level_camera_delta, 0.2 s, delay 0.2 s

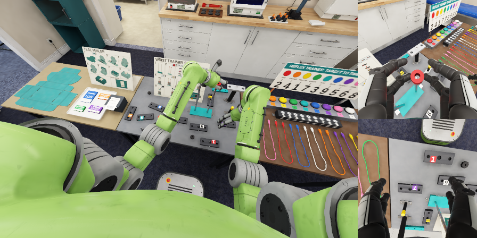R 312 624 323, 0 100 0, -100 0 6, 126, tips 18 -74 147, 18 74 147, -18 74 147, -18 -74 147. L 230 474 520, 69 57 43, 53 0 -85, 42, tips 18 29 146, 18 -29 147, -18 -19 146, -18 20 146. Base. Camera 805, 0 87 50, 100 0 0

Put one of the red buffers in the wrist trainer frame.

R500500500 L500515500500500500501t500500500i500500500m500515495r500485494
